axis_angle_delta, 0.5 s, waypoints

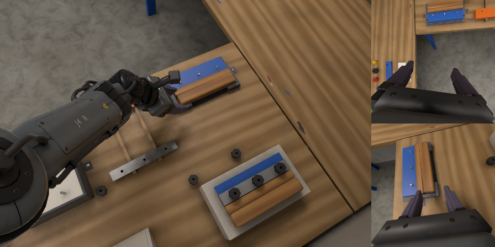R 375 -383 933, 63 1 -78, 2 -100 0, 54. L 529 -16 1107, 13 -40 -91, -96 18 -21, 94. Base. Camera 225 -660 1552, 21 30 -93, 89 -46 5

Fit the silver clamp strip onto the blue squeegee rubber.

right position: -9.5 -6.6 0.1; rotation: 0.03 -0.70 0.72 1.1; gripper: 5.0
left position: 0.0 0.0 0.0
base: 0.0 0.0 0.0
